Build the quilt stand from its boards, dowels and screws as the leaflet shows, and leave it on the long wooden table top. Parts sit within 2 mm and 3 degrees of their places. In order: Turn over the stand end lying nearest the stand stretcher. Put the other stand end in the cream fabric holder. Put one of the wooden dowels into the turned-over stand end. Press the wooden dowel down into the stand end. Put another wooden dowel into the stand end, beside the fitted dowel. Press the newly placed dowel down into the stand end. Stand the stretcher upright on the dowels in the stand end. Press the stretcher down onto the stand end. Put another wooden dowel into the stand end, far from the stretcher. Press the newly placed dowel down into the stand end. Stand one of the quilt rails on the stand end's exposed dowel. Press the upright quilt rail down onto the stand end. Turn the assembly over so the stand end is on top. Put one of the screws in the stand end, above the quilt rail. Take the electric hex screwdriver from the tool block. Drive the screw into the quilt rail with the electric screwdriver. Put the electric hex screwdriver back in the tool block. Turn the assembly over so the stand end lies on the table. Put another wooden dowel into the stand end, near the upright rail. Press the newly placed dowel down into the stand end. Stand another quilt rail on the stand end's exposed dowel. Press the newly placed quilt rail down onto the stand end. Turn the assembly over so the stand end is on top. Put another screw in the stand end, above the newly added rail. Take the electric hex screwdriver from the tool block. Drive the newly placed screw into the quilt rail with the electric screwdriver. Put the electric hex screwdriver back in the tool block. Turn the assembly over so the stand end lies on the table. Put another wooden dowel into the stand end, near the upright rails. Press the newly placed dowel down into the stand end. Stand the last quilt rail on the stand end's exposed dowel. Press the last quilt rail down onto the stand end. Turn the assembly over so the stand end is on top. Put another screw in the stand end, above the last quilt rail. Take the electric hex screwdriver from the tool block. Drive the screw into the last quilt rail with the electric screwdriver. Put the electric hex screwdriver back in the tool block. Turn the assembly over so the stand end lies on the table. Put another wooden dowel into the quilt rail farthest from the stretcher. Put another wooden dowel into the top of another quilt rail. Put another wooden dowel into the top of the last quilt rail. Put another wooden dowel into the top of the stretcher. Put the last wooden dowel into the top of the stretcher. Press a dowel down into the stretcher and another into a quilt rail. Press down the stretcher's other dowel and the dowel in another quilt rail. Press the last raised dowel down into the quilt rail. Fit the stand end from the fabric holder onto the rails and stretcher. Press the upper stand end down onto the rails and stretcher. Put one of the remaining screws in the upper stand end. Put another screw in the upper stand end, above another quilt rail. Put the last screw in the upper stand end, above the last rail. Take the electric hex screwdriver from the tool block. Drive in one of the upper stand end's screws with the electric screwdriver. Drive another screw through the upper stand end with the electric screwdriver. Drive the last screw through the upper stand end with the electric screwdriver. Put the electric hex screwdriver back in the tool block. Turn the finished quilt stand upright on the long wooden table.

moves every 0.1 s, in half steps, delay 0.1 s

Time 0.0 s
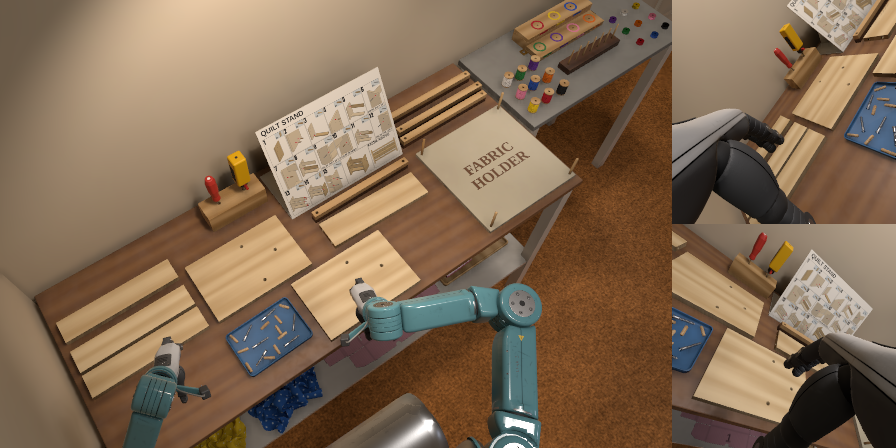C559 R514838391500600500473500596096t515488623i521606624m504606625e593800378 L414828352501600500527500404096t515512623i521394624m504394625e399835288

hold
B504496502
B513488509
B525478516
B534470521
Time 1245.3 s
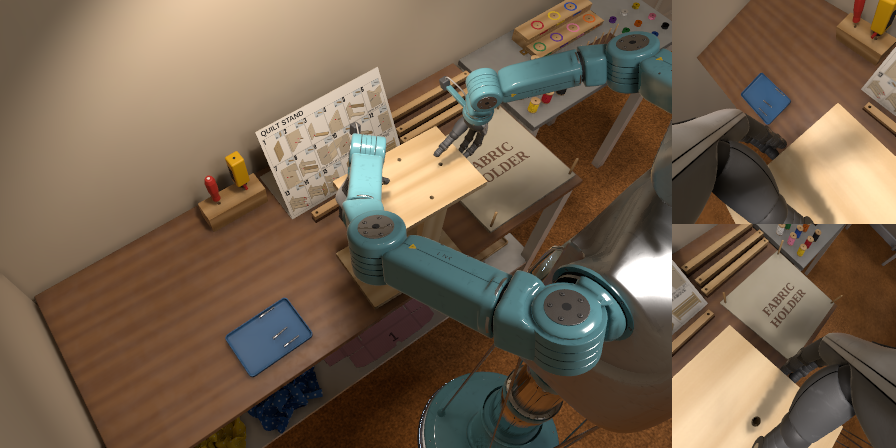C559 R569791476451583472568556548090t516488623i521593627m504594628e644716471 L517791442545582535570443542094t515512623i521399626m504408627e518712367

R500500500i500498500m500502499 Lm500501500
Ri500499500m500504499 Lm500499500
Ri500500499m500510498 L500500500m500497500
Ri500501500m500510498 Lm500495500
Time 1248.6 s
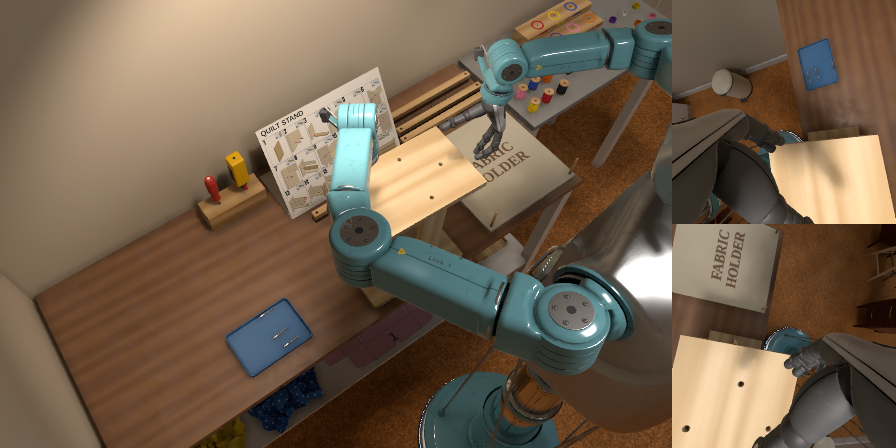C559 R570770468432572487573567487096t516488623i521605624m504606625e654712475 L517765438531579554520440577096t515512623i521396625m504393625e512701361

R507490487486524499500 L503480490493472491500
R507490487486526499500 L503480490493472493500
R507490487484526499500 L503482490493474493500
R509488487484524497500 L505482490493474491500
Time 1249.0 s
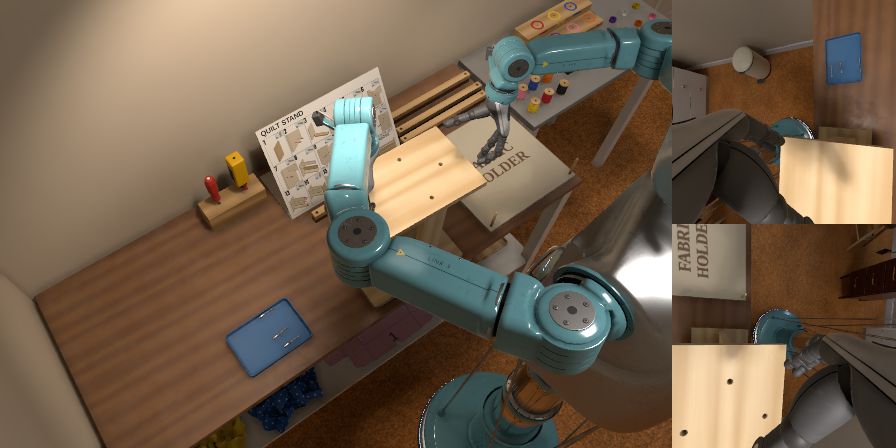C559 R572768465430571493568563464096t516488623i521605624m504606625e657712475 L518760436524580555498444583096t515512623i521396625m504393625e511699360

R509488485486524497500 L505484488493472491500
R509488485486524497500 L505484488493472491500
R509490487486524497500 L505486490495474492500
R509488487484524497500 L507494493495474492500
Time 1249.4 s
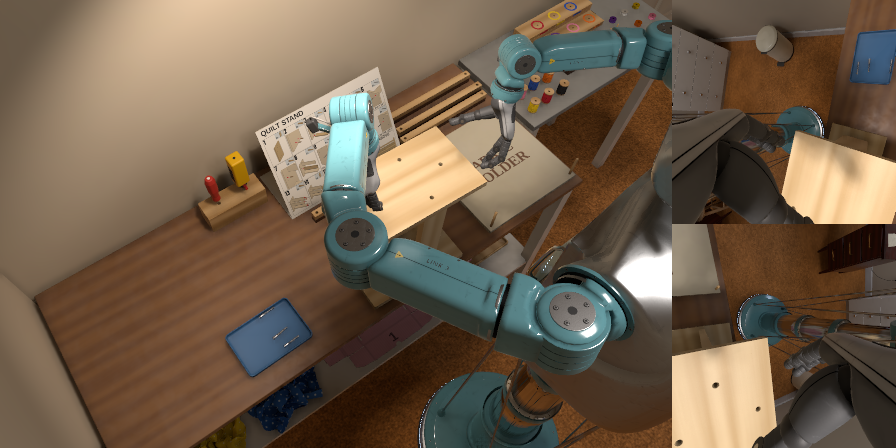C559 R574765462431572497563558448096t516488623i521605624m504606625e660713476 L518757434518581555480448583096t515512623i521396625m504393625e510699359

R509488485484524495500 L508506495495474492500
R509488485484524495500 L510512497497474490500
R509490485484524495500 L510512497499474488500
R509490485484522495500 L510512497497474488500
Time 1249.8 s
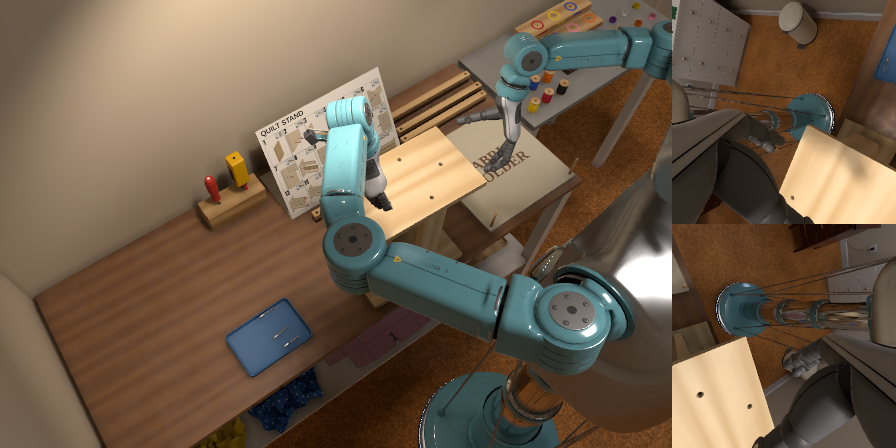C559 R576763459433575501554549432096t516488623i521605624m504606625e662713476 L520759433514582556461452579096t515512623i521396625m504393625e510701357

R507490485484522495500 L510512497497474490500
R507492487485522493500 L510514497497474490500
R507494487485524493500 L512516497497474488500
R505498488483524492500 L510516497497474488500
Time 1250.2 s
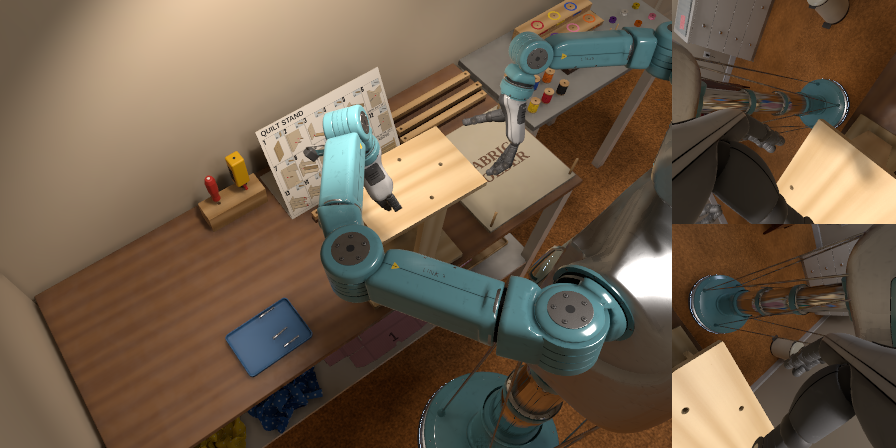C559 R578761456438578504544539419096t516488623i521605624m504606625e664714476 L522762432510582556443458571096t515512623i521396625m504393625e509704355

R501504490483522492500 L510514497495474488500
R499508494485522493500 L510512497495474488500
R499508494485522493500 L510512497495474490500
R499510494483524492500 L510512497495474490500
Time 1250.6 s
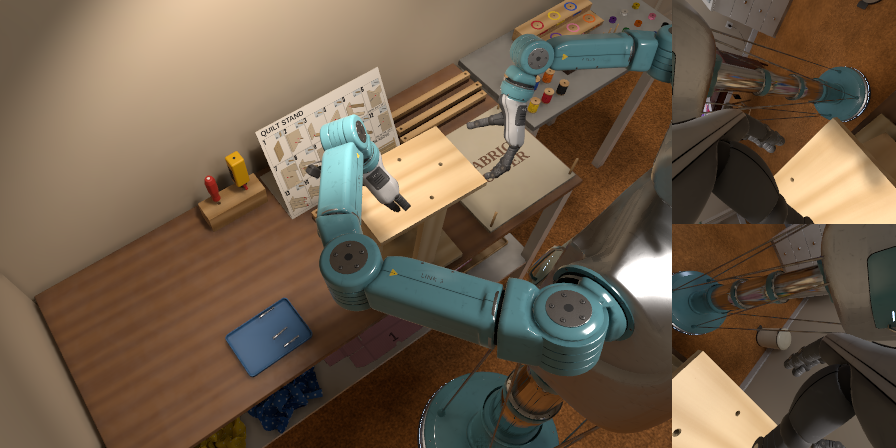C559 R578763455443582504531526409096t516488623i521605624m504606625e665715475 L524765431506584555427466560096t515512623i521396625m504393625e509706353

R497510494483524492500 L510512497495474488500
R496510496485522493500 L510512497495476488500
R496510496485522491500 L508512497495476488500
R496510496485522491500 L508512497493474487500
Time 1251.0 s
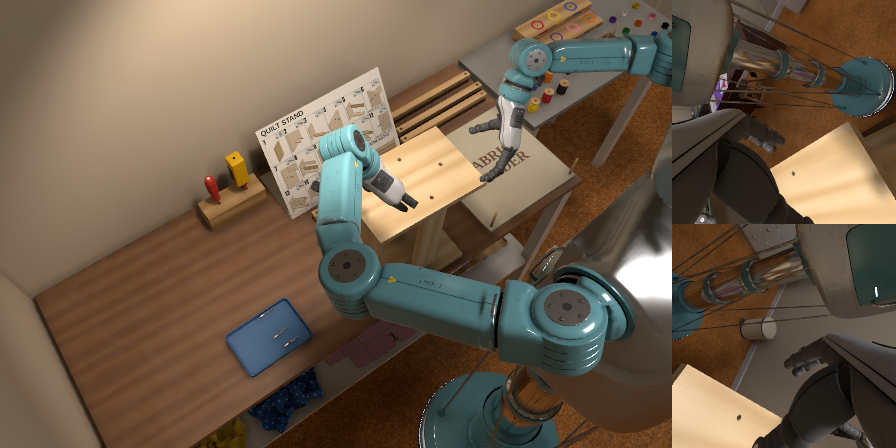C559 R578765453448586503516513402096t516488623i521605624m504606625e665717474 L526767431504585552415475546096t515512623i521396625m504393625e509709351

R496510496485522491500 L510512495493474487500
R496510498485522491500 L510508495493476487500
R496510498483522492500 L508508497493476487500
R496510498485522493500 L508510497491476485500
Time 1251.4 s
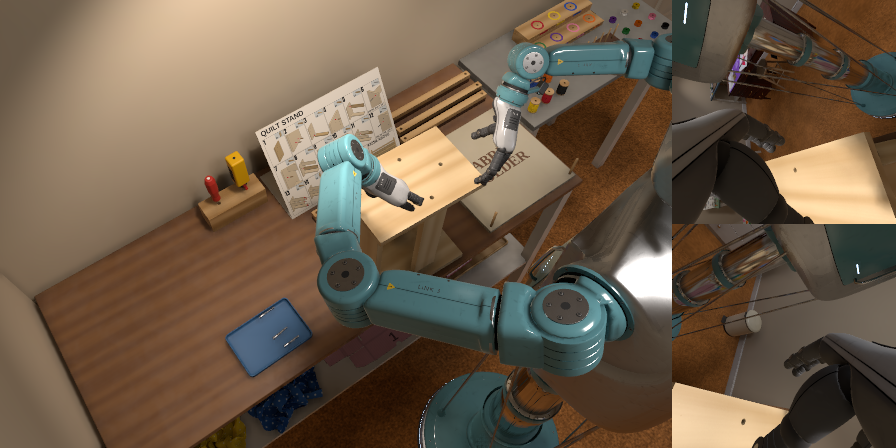C559 R577767453454589501500501400096t516488623i521605624m504606625e666719474 L528769430502588548406486531096t515512623i521396625m504393625e508711348

R496510500485522491500 L508510497491476485500
R496508500485522491500 L508510497491476487500
R496508498485522491500 L508510497491476487500
R496510500485522491500 L508508497491476487500
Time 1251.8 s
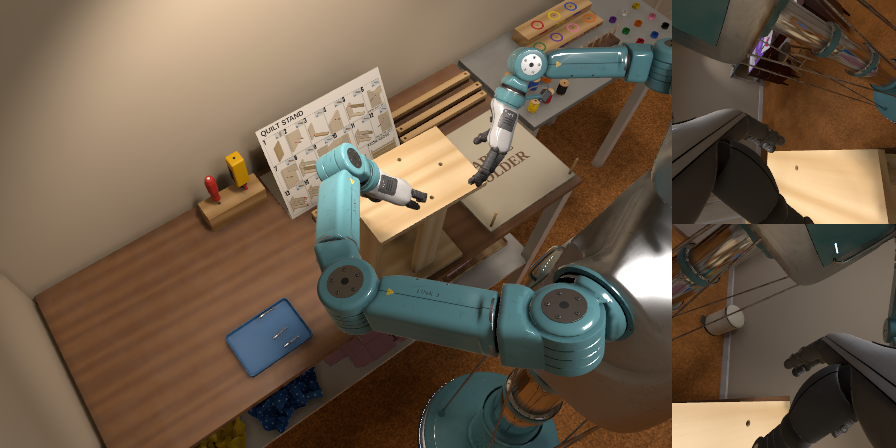C559 R576769452460592497484490402096t516488623i521605624m504606625e666721473 L530771429503591542401497514096t515512623i521396625m504393625e509713346

R496510502485522491500 L508506497491476487500
R494510501485522491500 L506508497491476487500
R494508499485522491500 L506508497491476485500
R494508501485522491500 L506508497491476485500
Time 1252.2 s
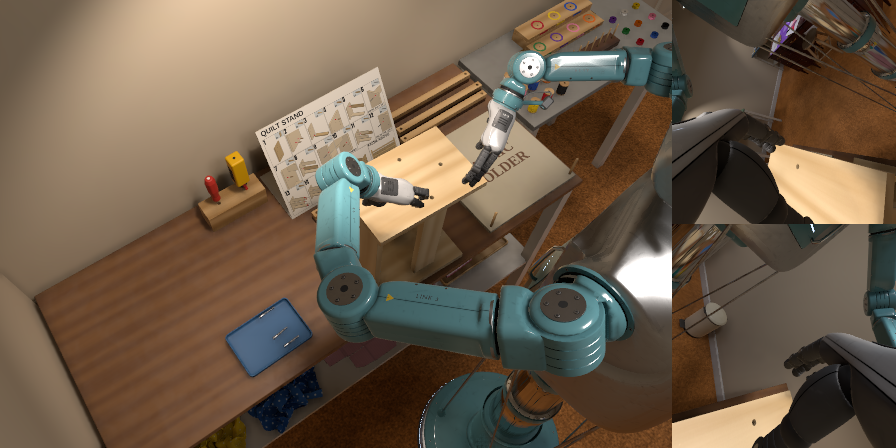C559 R576771452466594493467481407096t516488623i521605624m504606625e666723472 L531773428505593537400507496096t515512623i521396625m504393625e509715344

R496510502485524491500 L506508497491478485500
R496510502485522489500 L506506497491478485500
R496510504485522489500 L506506497489478487500
R494510503485522491500 L506506497489478487500
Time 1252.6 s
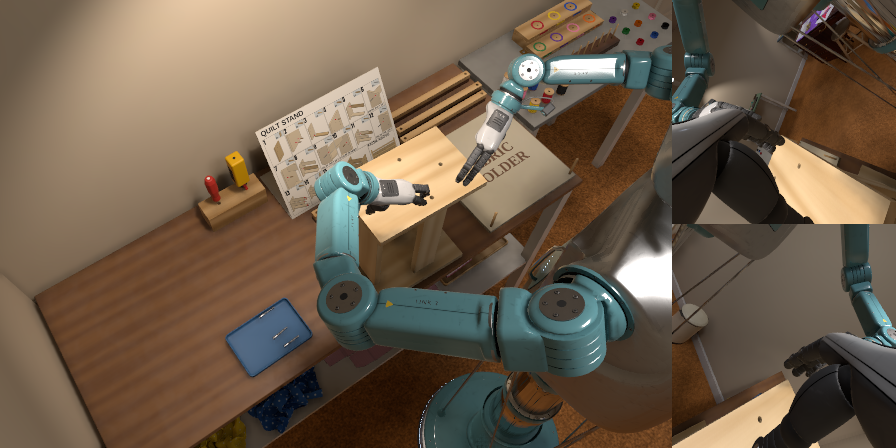C559 R575774452473595487449474418096t516488623i521605624m504606625e667724472 L533775427510595530404517477096t515512623i521396625m504393625e509717342

R494510503485522491500 L506506497489478485500
R496510504485522491500 L506506497489476485500
R496510506485522491500 L504506496489478485500
R497508506487520491500 L504506496489478485500
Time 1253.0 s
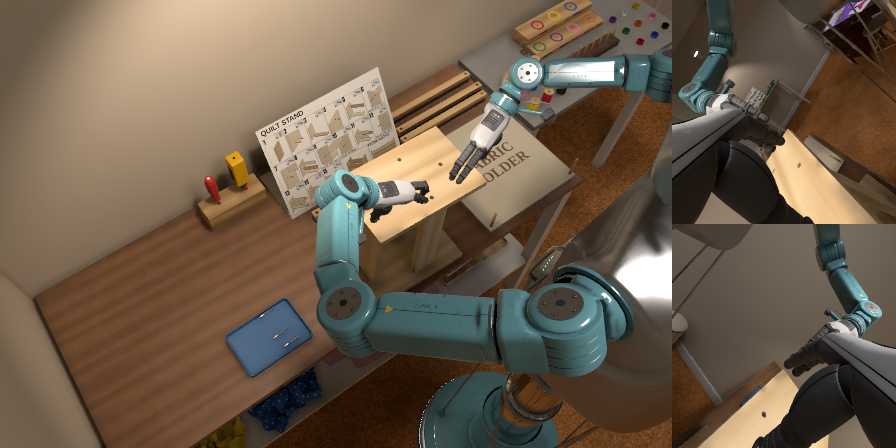C559 R574776453476595481436470429096t516488623i521605624m504606625e667725471 L534776426515596525411524462096t515512623i521396625m504393625e509718339

R496506504489516493500 L504506498489478485500e499500490
R498508504489514493500 L504506498489478485500
R496508504489514493500 L502506498489478485500
R496506506490514495500 L504506496487476483500
